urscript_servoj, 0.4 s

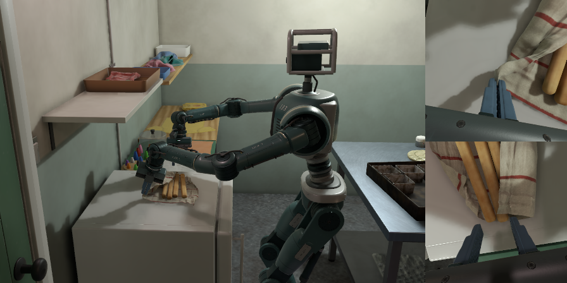R joints 79 20 -81 63 -89 81 125, 573 -81 69, -3 26 -97, 100 9 -1, 44. L joints 70 26 -68 60 65 -68 -51, 664 178 45, 36 -16 -92, -93 -16 -33, 2. Torso joints 407. Base. Camera 203 1672 773, 12 -94 -32, -99 -12 0
servoj([1.3724, 0.3563, -1.4141, 1.0929, -1.5546, 1.4135, 2.1813]) # right
rq_move(152) # right
servoj([1.2135, 0.4508, -1.1923, 1.0461, 1.1388, -1.1900, -0.8946]) # left
rq_move(250) # left
set_torso([0.407])
set_base([0.000, 0.000, 0.0000])

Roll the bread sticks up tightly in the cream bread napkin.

servoj([1.3672, 0.3338, -1.4058, 1.0317, -1.5474, 1.4023, 2.1196]) # right
rq_move(159) # right
rq_move(245) # left
set_base([0.000, 0.000, -0.0005])
